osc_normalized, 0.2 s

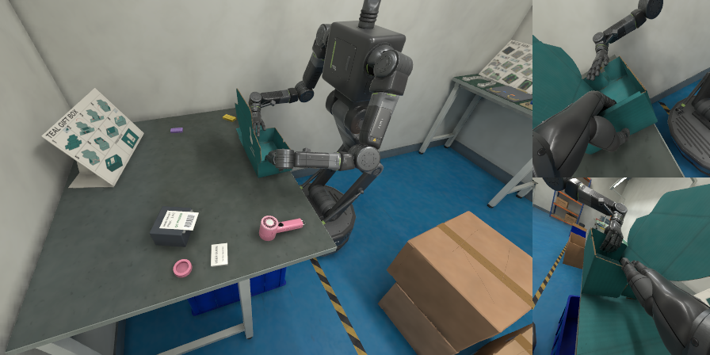R 385 -146 822, 2 45 -89, 41 81 42, 29, tips 56 104 73, 27 143 97, 5 154 102, -16 150 90, -50 122 83. L 381 133 836, -16 -20 -97, -2 98 -20, 15, tips 15 -34 123, 20 -64 125, 4 -65 124, -12 -66 121, -28 -66 109. Base. Camera 735 919 1569, -25 -69 -68, -94 33 2

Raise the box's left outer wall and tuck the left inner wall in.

[0.000, 0.000, 0.000, 0.000, 0.000, 0.000, 0.36, 0.000, 0.000, 0.000, 0.000, 0.000, 0.000, 0.000, 0.000, 0.000, 0.000, 0.000, 0.000, 0.000, 0.000, 0.000, -0.009, -0.004, -0.009, 0.100, 0.045, -0.013, 1.00, 0.003, -0.023, -0.007, 0.002, 0.018, -0.007, -0.001, 0.009, -0.002, 0.000, 0.010, 0.002, 0.001, 0.007, 0.004, 0.000, 0.000, 0.000]
